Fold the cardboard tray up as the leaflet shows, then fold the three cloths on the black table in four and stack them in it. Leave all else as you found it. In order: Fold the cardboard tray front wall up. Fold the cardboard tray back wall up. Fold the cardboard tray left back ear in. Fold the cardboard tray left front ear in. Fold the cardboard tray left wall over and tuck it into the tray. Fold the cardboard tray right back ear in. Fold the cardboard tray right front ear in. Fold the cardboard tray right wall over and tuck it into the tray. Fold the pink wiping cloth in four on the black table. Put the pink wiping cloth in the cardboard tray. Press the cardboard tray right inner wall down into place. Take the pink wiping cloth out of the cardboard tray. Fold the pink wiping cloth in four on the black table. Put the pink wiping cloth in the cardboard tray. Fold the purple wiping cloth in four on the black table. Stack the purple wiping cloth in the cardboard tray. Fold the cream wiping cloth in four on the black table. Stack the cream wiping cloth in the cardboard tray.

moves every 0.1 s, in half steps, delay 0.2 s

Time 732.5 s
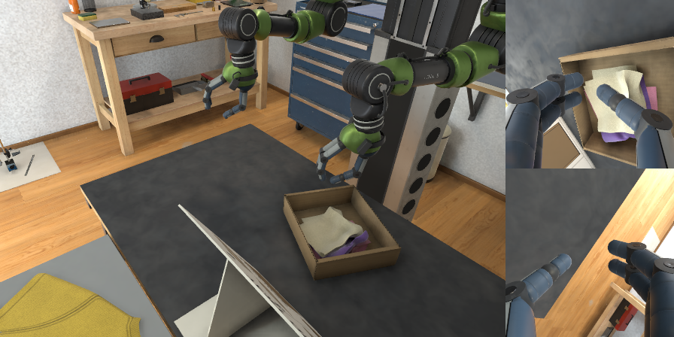C535 R472612482447585503415447506039t500471646i512528647m488528647e551563539 L541624420454589504588546492014t500516646i512485646m488485646e631558450

L478522491501482502500
L470532487499476504500
L468534488499474503500i500501500m500501500
L473536489499474503500
L475534490499474503500
L480534492499474504500
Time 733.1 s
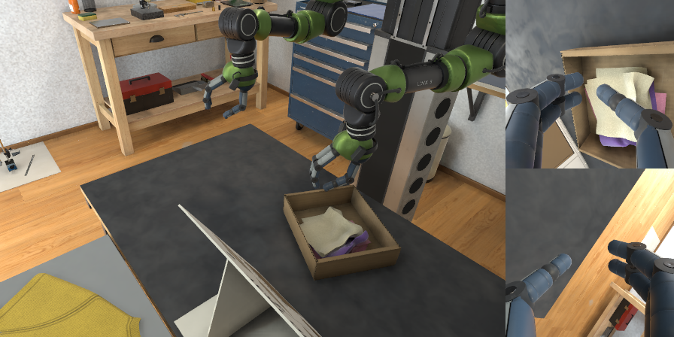C535 R472612482447585503415447506039t500471646i512528647m488528647e551563539 L537629418452588499588548503014t500516646i512485646m488485646e628559449

L483532493499474504500
L488534496
L490534497
L490534497501498502500
L492536496
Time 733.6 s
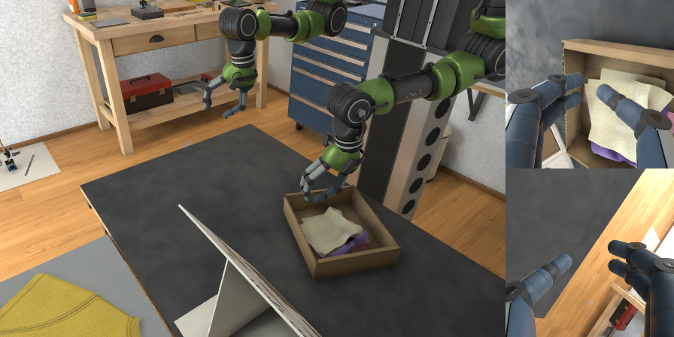C535 R472612482447585503415447506039t500471646i512528647m488528647e551563539 L532636415452587489585550519013t500516646i512486646m488486646e624560446

L492534496
L495532498
L496528499499500503500
L500526500
L500520500
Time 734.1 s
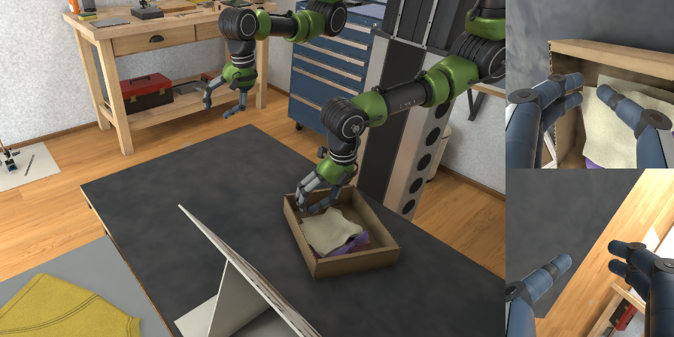C535 R472612482447585503415447506039t500471646i512528647m488528647e551563539 L530644415451586489584550519013t500516646i512486646m488486646e620561445

L500516500
L503512501
L503510501
hold
hold
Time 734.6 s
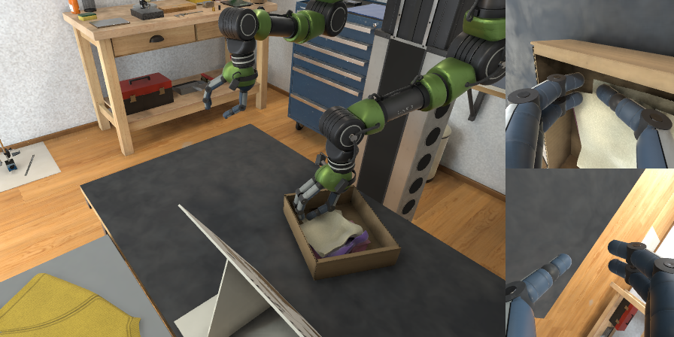C535 R472612482447585503415447506039t500471646i512528647m488528647e551563539 L529648414450586489584551519012t500515646i512486646m488486646e619562445

Lt500503501
Lt500504501
hold
Lt500505501
L500502500499500503500t500505502
L497502499499500504500t500506502
L497502497498500507500
L495502493497500510500
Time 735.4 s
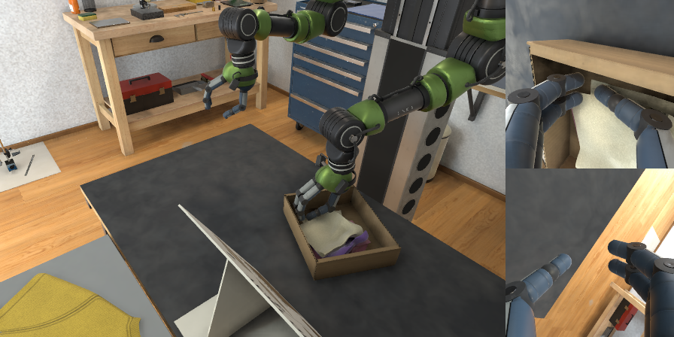C535 R472612482447585503415447506039t500471646i512528647m488528647e551563539 L530649414450586489584551519011t500514644i512486646m488486646e619562445

L495502491498500511500t500506502
L493502492496500514500
L493502492496500514500
L495504491496500514500
L494504489496500514500t500506502
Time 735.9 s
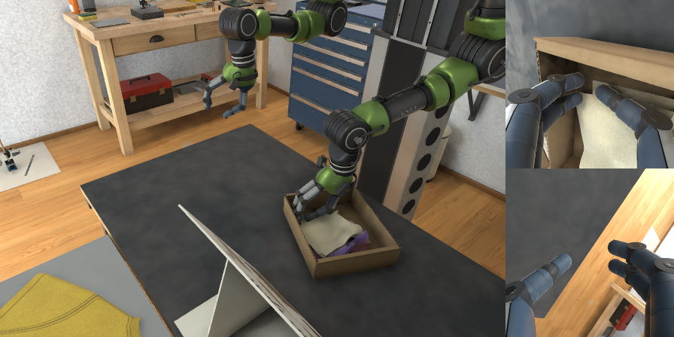C535 R472612482447585503415447506039t500471646i512528647m488528647e551563539 L528649413444582488580557518012t500515645i512486646m488486646e620561446

L495504491496500514500t500506503
hold
hold
hold
hold
